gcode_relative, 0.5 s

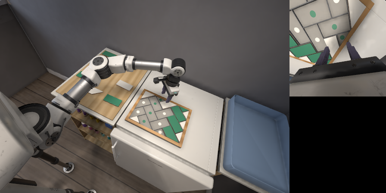R 794 -230 923, 0 0 -100, 53 85 0, 55. Base. Camera 302 -382 1537, 52 31 -80, 65 -75 13

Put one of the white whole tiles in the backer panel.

G91 G1 X5.0 Y130.8 Z4.1 A0.0 B0.0 C-13.5 S58.3
